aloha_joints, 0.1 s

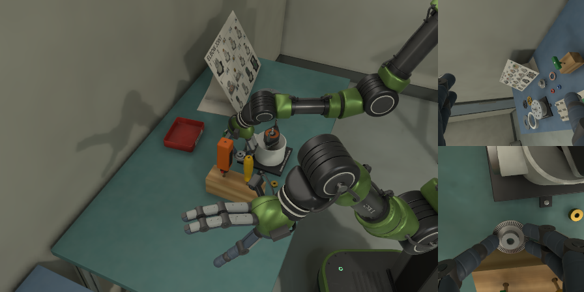R joints -5 17 76 -21 -60 -146, 626 -211 921, -3 0 -100, -91 42 3, 29, tips 0 -23 145, 12 22 147, -12 24 146. L joints 15 30 111 0 -109 0, 717 391 1312, 92 25 -32, -31 -8 -95, 126, tips 0 75 145, 12 -74 147, -12 -74 147. Torso joints 777. Base. Camera 698 749 1888, 0 -72 -70, -100 -1 0
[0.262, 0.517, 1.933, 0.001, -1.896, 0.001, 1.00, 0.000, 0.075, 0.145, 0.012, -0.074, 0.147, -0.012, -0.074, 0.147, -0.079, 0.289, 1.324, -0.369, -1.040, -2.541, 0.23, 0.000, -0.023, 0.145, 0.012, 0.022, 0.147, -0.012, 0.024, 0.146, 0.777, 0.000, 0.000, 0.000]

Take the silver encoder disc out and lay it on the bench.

[0.262, 0.517, 1.933, 0.002, -1.896, 0.001, 1.00, 0.000, 0.075, 0.145, 0.012, -0.074, 0.147, -0.012, -0.074, 0.147, -0.087, 0.334, 1.099, -0.422, -0.865, -2.451, 0.11, 0.000, -0.002, 0.136, 0.012, 0.005, 0.140, -0.012, 0.009, 0.141, 0.777, 0.000, 0.000, 0.000]
